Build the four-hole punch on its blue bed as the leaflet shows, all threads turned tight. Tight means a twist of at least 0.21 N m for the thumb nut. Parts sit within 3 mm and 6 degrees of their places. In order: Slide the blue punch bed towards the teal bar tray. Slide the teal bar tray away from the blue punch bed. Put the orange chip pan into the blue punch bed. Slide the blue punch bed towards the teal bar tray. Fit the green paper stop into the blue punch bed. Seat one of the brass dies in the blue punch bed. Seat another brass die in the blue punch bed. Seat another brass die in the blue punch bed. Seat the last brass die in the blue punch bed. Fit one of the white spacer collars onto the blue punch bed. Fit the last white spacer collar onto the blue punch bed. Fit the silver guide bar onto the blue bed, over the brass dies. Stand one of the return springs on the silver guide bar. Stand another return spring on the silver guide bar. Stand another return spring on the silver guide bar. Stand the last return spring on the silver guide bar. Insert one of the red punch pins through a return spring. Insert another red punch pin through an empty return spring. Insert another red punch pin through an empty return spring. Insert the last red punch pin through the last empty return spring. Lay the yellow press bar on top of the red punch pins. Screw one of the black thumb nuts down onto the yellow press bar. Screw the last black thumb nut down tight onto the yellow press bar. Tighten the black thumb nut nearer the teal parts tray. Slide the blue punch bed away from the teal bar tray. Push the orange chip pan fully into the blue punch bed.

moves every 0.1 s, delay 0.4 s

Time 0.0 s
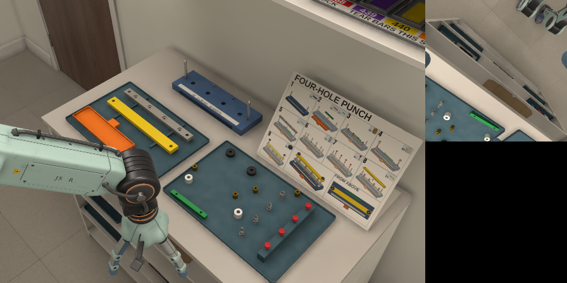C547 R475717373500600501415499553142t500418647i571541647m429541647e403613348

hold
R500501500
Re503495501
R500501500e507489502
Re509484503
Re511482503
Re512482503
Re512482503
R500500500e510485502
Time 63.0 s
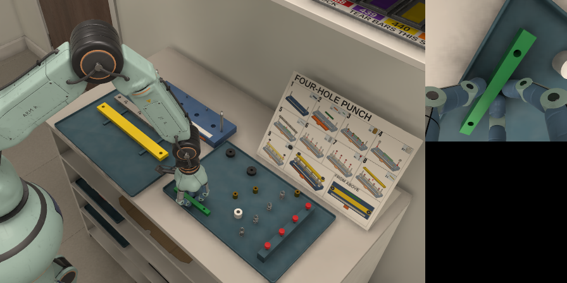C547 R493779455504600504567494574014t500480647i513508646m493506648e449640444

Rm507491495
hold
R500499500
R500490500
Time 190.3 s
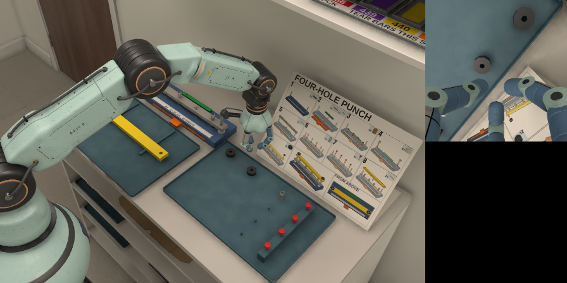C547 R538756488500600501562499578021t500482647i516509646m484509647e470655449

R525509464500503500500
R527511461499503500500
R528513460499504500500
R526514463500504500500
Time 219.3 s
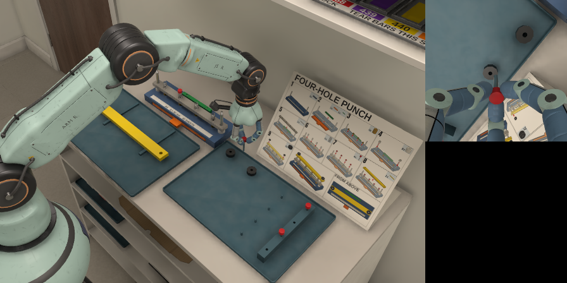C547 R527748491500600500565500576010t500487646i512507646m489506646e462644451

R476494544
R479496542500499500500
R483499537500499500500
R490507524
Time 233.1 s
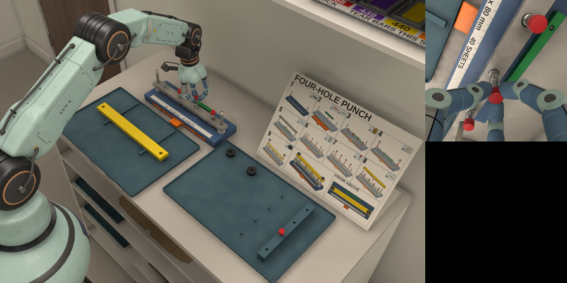C547 R492756542508600503569492572010t500487646i511506646m488506646e444654476

R500506500
R500506500
R500506500
R500506500
R500505500
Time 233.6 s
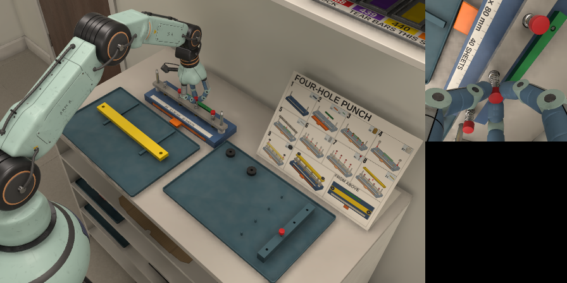C547 R492757542508600503569492572010t500487646i511506646m488506646e444654476

hold
hold
hold
hold
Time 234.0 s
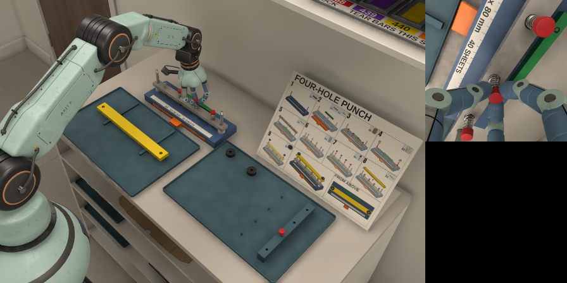C547 R492760542508600503569492572010t500487646i511506646m488506646e445656477

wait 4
Rt500508496i491495495m510494494
Rt500502499i498499499m503499499
Rt500498500i501501500m499501500
Rt500497500i503502500m497501500
hold
hold
Rt500499500i502501500m498501500
hold
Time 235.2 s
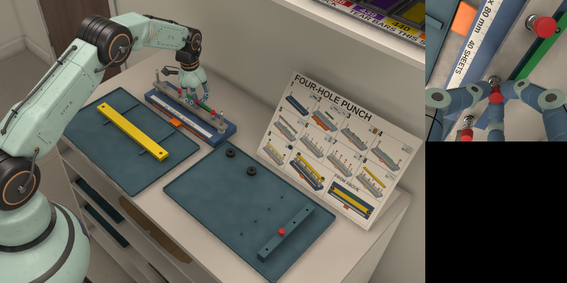C547 R492760542509600503569492572013t500485646i512507646m487507647e445656477

Rt500498501i502501501
hold
Rm500501500
R500497500
R500489498
R502483492
R507485478
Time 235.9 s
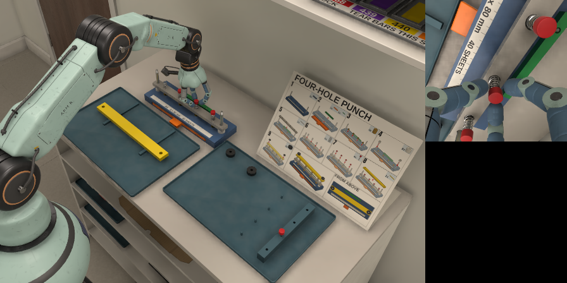C547 R492760542509600503569492572021t500481647i516509647m484509646e445656477

R513490464
R516495456499499501500
R519497453499499502500
R521499454
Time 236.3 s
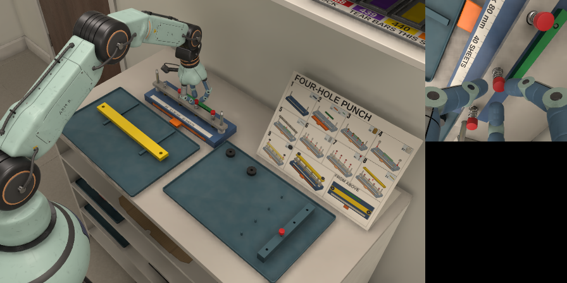C547 R493755540509600503569492572021t500481647i516509647m484509646e444653475

R522499453499500501500
R522500453
R523500454499500501500
R524501454
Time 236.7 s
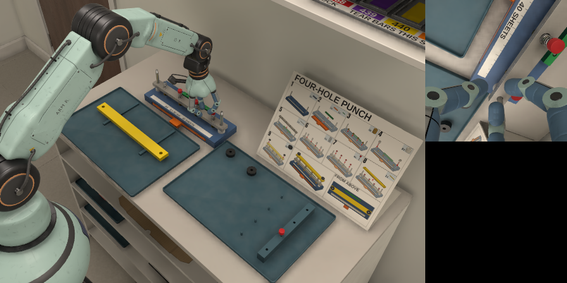C547 R501753520507600503568493573021t500481647i516509647m484509646e448643465

R525501454499500501500
R525502454499500501500
R525502454499500501500
R525503454499500501500
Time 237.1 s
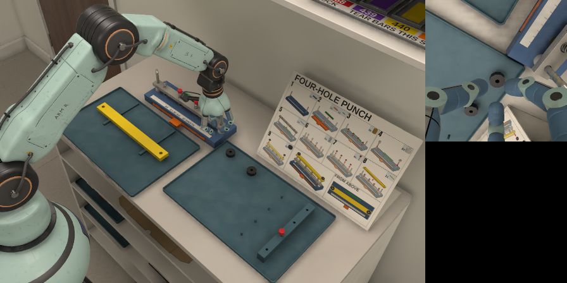C547 R512753497506600503568494573021t500481647i516509647m484509646e455637453

R524504455
R525504455499500501500
R525504454
R525504455
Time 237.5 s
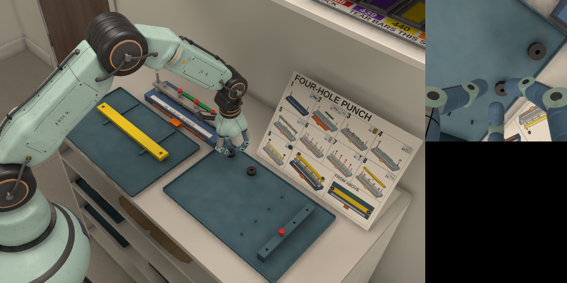C547 R522754479504600502568496573021t500481647i516509647m484509646e460637445

R525505455499500501500
R525504455
R525504454
R524504455499500501500
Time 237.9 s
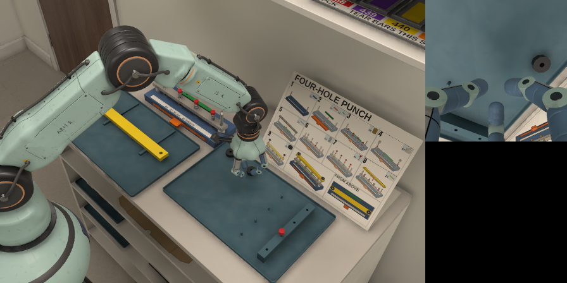C547 R535756457503600502568497573021t500481647i516509647m484509646e468640433

R524504456
R523504459
R520507464499500500500
R513512478
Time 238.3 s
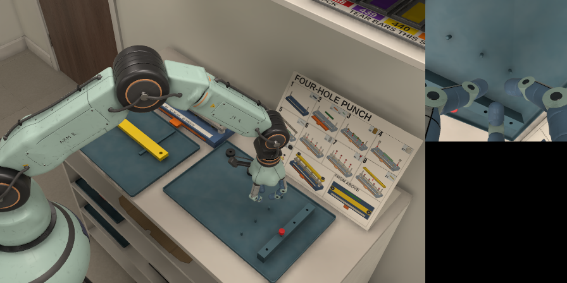C547 R544758439501600501568498573021t500481647i516509647m484509646e473644426

R505514491
R502508498500500500500
R500502500
hold
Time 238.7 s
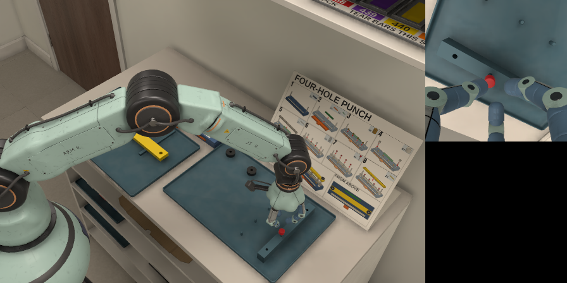C547 R554761422500600500568500573021t500481647i516509647m484509646e480653416

hold
R500508500
R499515500
R499516500
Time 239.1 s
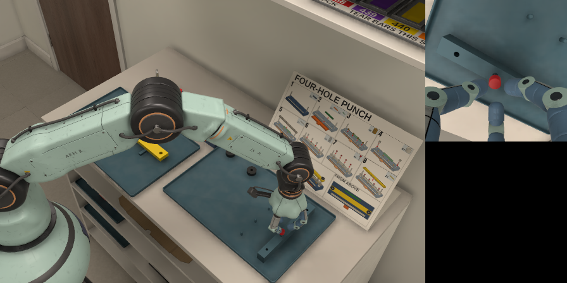C547 R555763422500600500568500573021t500481647i516509647m484509646e481655416

R500513500
R500508500
hold
hold
